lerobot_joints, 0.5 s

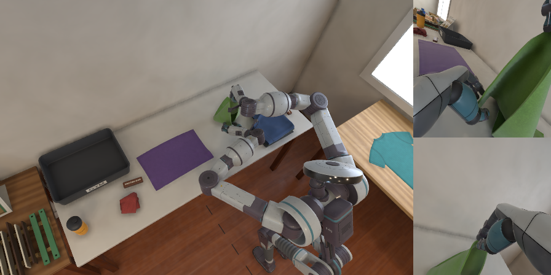R joints 142 21 -87 94 39 -102 88, 885 0 325, 42 -20 -88, 80 -37 47, 0, tips 19 44 154, 30 62 155, 5 64 155. L joints 111 28 -83 112 13 -106 161, 841 12 91, 79 -28 -55, -34 -94 -1, 36, tips 21 -30 153, 30 -87 154, 6 -86 155. Torso joints 273. Base. Camera 116 837 1546, 41 -36 -84, -56 -83 8
{"right_j1.pos": 142.0, "right_j2.pos": 20.6, "right_j3.pos": -87.2, "right_j4.pos": 94.5, "right_j5.pos": 39.4, "right_j6.pos": -102.1, "right_j7.pos": 87.8, "right_grip.pos": 0, "right_thumb_x.pos": 18.7, "right_thumb_y.pos": 44.1, "right_thumb_z.pos": 154.4, "right_index_x.pos": 29.6, "right_index_y.pos": 61.7, "right_index_z.pos": 154.6, "right_middle_x.pos": 5.3, "right_middle_y.pos": 63.8, "right_middle_z.pos": 154.7, "left_j1.pos": 111.2, "left_j2.pos": 27.6, "left_j3.pos": -83.4, "left_j4.pos": 111.8, "left_j5.pos": 12.6, "left_j6.pos": -105.6, "left_j7.pos": 161.0, "left_grip.pos": 30, "left_thumb_x.pos": 21.1, "left_thumb_y.pos": -29.9, "left_thumb_z.pos": 153.0, "left_index_x.pos": 30.0, "left_index_y.pos": -87.4, "left_index_z.pos": 154.4, "left_middle_x.pos": 5.6, "left_middle_y.pos": -85.7, "left_middle_z.pos": 154.7, "t1.pos": 272.6, "forward.pos": 0.0, "left.pos": 0.0, "turn_left.pos": 0.0}

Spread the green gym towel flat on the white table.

{"right_j1.pos": 142.0, "right_j2.pos": 20.6, "right_j3.pos": -87.2, "right_j4.pos": 94.5, "right_j5.pos": 39.5, "right_j6.pos": -102.1, "right_j7.pos": 87.8, "right_grip.pos": 0, "right_thumb_x.pos": 24.2, "right_thumb_y.pos": 75.9, "right_thumb_z.pos": 142.6, "right_index_x.pos": 28.1, "right_index_y.pos": 43.3, "right_index_z.pos": 145.7, "right_middle_x.pos": 6.8, "right_middle_y.pos": 54.1, "right_middle_z.pos": 149.7, "left_j1.pos": 111.2, "left_j2.pos": 27.6, "left_j3.pos": -83.4, "left_j4.pos": 111.8, "left_j5.pos": 12.6, "left_j6.pos": -105.6, "left_j7.pos": 161.0, "left_grip.pos": 18, "left_thumb_x.pos": 21.1, "left_thumb_y.pos": -35.9, "left_thumb_z.pos": 153.1, "left_index_x.pos": 30.0, "left_index_y.pos": -79.6, "left_index_z.pos": 154.4, "left_middle_x.pos": 5.6, "left_middle_y.pos": -74.6, "left_middle_z.pos": 154.7, "t1.pos": 272.6, "forward.pos": 0.0, "left.pos": 0.1, "turn_left.pos": 0.0}
